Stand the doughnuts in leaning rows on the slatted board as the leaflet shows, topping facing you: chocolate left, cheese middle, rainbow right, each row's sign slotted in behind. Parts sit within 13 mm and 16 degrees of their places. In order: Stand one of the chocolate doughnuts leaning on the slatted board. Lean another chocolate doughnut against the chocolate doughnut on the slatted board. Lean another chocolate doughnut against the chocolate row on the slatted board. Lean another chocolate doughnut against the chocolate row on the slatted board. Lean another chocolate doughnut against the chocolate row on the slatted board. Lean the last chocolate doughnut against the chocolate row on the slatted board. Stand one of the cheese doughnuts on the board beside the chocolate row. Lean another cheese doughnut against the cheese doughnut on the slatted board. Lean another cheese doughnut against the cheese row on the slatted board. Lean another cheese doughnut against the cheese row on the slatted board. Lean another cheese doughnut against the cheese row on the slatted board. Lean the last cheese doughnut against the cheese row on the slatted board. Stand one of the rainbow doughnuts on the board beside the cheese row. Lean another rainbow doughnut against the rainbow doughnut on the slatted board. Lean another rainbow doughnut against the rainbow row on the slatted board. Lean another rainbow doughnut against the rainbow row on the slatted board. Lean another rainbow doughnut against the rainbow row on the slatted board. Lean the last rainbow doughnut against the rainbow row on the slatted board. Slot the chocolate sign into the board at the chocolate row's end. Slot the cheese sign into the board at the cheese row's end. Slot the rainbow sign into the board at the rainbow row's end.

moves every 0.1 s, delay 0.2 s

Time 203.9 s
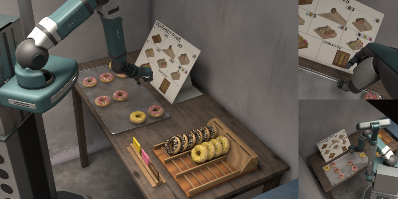C534 R493750661501593536591484539020t514522624i516571625m506543574e451622612

R476501553494484498500
R476501553494484497500
R476501552494485497500
R476501552494485497500
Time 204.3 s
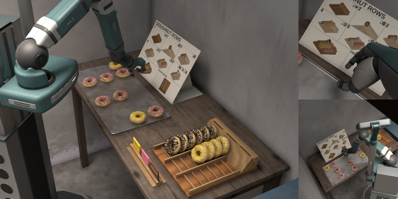C534 R485750680498596528580485558020t514522624i516571625m506543574e443624621

R476501552494485497500
R476501552495486497500
R476501551495486497500
R476501551495486497500
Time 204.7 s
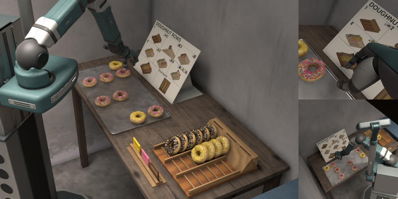C534 R476751701497598519565488575020t514522624i516571625m506543574e436630629

R476501552496487496500
R476501551496487496500
R476501549496488497500
R479501543496489497500
